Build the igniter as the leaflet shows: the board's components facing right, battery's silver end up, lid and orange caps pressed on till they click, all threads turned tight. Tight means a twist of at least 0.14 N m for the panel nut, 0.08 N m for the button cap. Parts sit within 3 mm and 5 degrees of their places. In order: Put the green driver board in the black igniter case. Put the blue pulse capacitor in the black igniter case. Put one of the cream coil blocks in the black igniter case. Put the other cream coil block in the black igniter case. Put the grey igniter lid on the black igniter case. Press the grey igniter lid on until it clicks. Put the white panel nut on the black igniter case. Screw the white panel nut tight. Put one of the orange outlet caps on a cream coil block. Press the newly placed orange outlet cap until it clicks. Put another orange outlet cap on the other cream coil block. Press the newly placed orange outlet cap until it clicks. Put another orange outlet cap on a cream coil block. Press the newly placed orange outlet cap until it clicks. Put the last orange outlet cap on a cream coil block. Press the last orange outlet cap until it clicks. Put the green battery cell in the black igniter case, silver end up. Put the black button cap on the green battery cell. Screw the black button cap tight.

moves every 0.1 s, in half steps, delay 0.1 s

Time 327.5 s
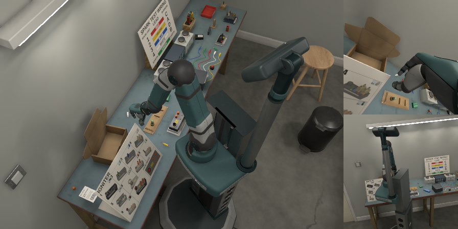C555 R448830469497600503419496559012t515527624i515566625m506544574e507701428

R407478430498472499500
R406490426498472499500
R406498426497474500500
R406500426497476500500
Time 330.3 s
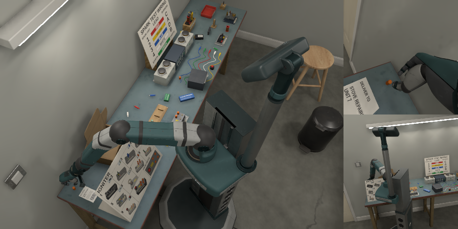C555 R362887403500600500400500497012t515527624i515566625m506544574e446766410

R502502501
hold
hold
hold
R500516500
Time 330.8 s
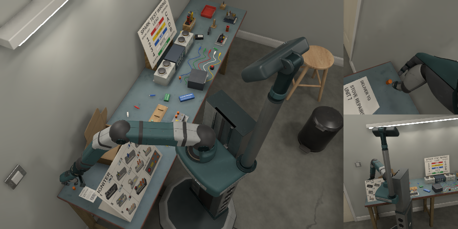C555 R362887403500600500400500497012t515527624i515566625m506544574e446766410

R498532499
R498540499
R498538499
R500534500
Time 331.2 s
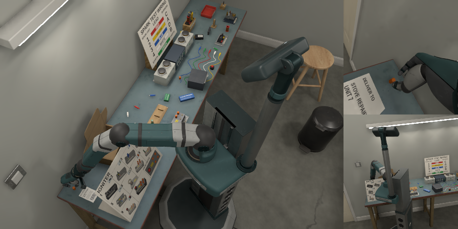C555 R362895403500600500400500497012t515527624i515566625m506544574e445773410

R500528500
R500518500
hold
hold
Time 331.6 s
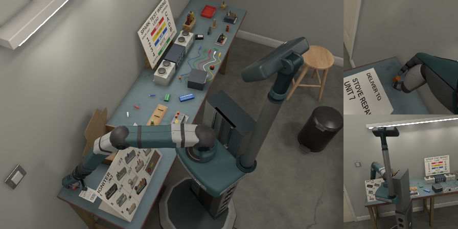C555 R362899403500600500400500497012t515527624i515566625m506544574e444776410

Rt500505500i500495500
hold
Rt500505500i500495500
Rt500504500i501494500
Rt500504500i501495500
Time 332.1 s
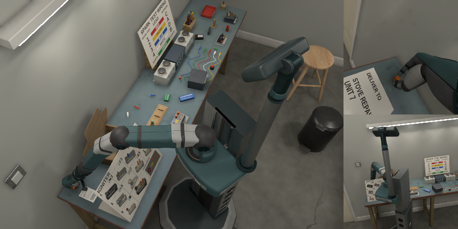C555 R362899403500600500400500497005t515532624i515561626m506544574e444776410

Rt500504500i501494500
Rt500503499i500496498
Rt501506498i501493497m500500497
Ri501494497
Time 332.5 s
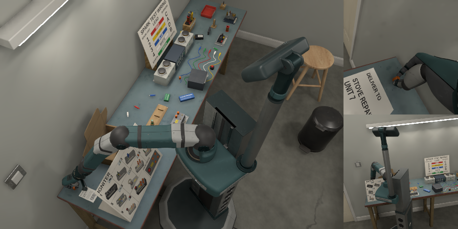C555 R362899403500600500400500497003t515533625i516558626m506544574e444776410

Rt501509498i501493498m500500497
Rm500500497
Rm500500497
hold
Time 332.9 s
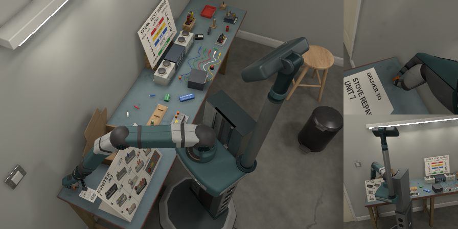C555 R362899403500600500400500497002t515534624i516558626m506544570e444776410

Rt500507498i501492498m500500497
hold
hold
Rm500500497
R500500500
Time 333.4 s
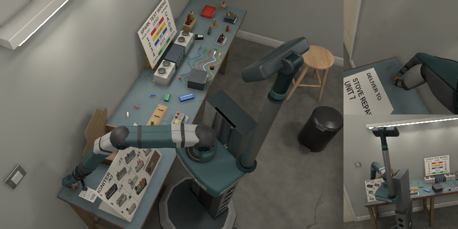C555 R362899403500600500400500497002t515534624i516558626m506544567e444776410

hold
hold
R502476501
R505452504
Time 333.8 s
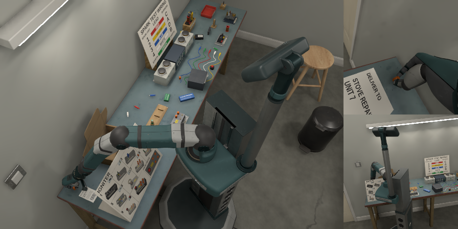C555 R362898403500600500400500497002t515534625i516558626m507544565e444775410

R517430514500502500500
R534420524500504500500
R545412530500504500500
R550410534501506498500
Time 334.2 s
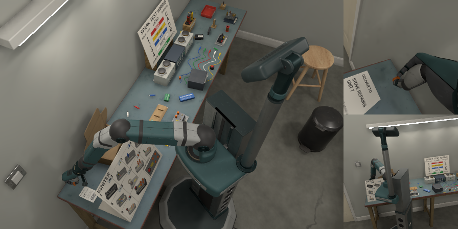C555 R367883406499600500400499499002t515534624i516558626m507544565e448756412

R548408535500506497500
R551408535500506497500
R551408535500508497500
R550408537500508500500
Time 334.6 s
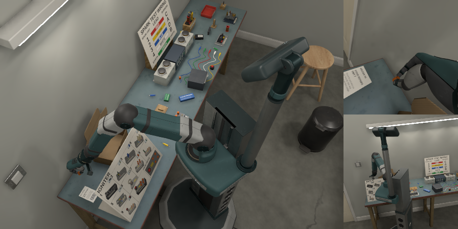C555 R378864414500600500400500503002t515534625i516558626m507544565e457736415

R550408537501508498500
R552408538500508497500
R553408539500508497500
R555412540501508498500
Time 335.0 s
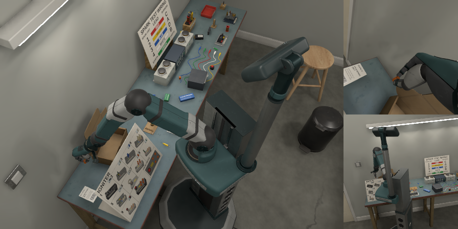C555 R388844421499600500400499509002t515534624i516558626m507544565e472719418

R564424545501510498500
R572436551500514497500
R580454557498516499500
R585470564500518500500
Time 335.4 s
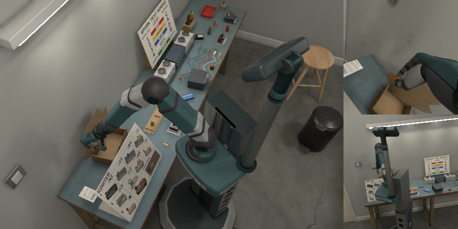C555 R402829430500600500402500518002t515534624i516558626m507544565e488707420

R589486568501518498500
R592496567501520498500t502507498
R594500568500522497500
R593500570500524497500
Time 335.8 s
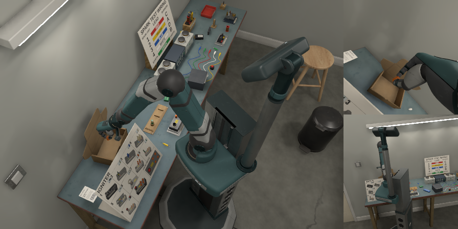C555 R421826443499600500405499531002t515534625i516558626m507544565e501702422

R593500570501526498500
R591500572500528500500
R588502576501530498500
R581500584501530498500
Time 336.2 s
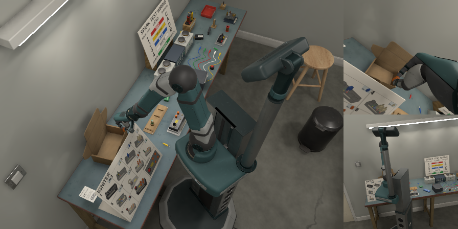C555 R440826457499600499413500549002t516534625i516558626m507544565e510699424

R576500590501532498500
R573500595501534498500
R577502593501534498500
R582502590501534498500
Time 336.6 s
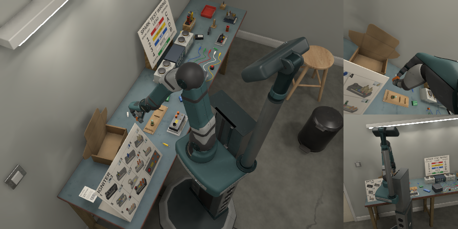C555 R455826474499600499427500568002t516534625i516558626m507544565e514699427

R586510585501532498500
R586524578501532498500
R576552565501526498500
R563578547501520498500
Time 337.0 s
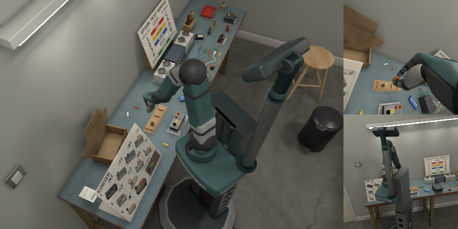C555 R471830490499600499444500583002t516534625i516558626m507544565e514701436

R544596525501512498500
R529604502501506498500
R522608484
R520606475
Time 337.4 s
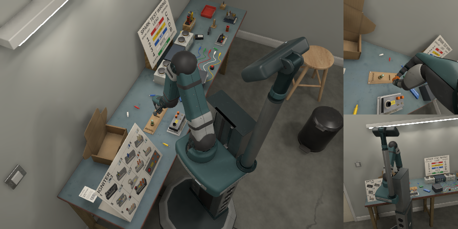C555 R479850493500600499450501587002t516534625i516558626m507544565e504713457

R521604470
R519598472
R512586481
R503568492
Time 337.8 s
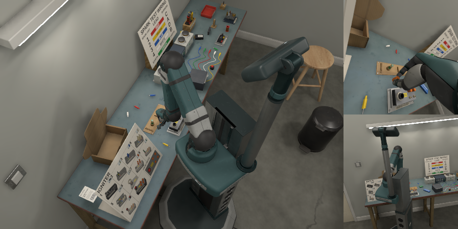C555 R482872487500600500450501587002t516534625i516558626m507544565e495733474

R501540498t499508498
hold
hold
hold
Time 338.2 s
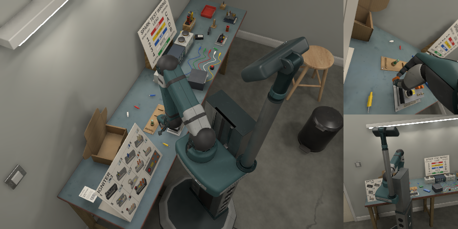C555 R483879487500600500450500587002t515534625i516558626m507544565e493739477

hold
B494500505
Rt502507498 B484500514
B473499524
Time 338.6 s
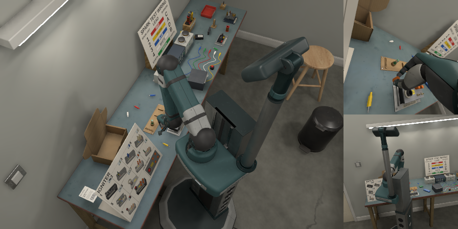C555 R483879487500600500449500586002t514534625i516558626m507544565e494739478

B462499534
R500500500 B452498541
B445498548
R500500500 B439497554
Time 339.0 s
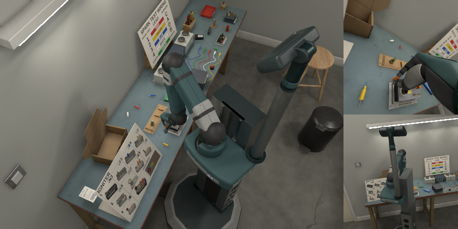C555 R490879491500600500440500580002t515534625i516558626m507544565e503739484

B435497558
B432496559
R500500500500500500500 B432496559
B434496557
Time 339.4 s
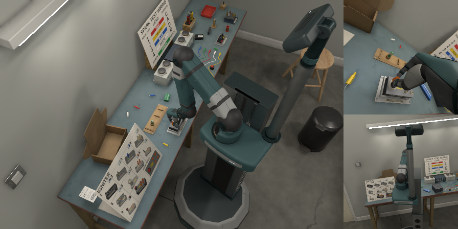C555 R500879499500600500427500569002t515534625i516558626m507544565e514739494

B439497553
B445497548
B452498541
B461498533
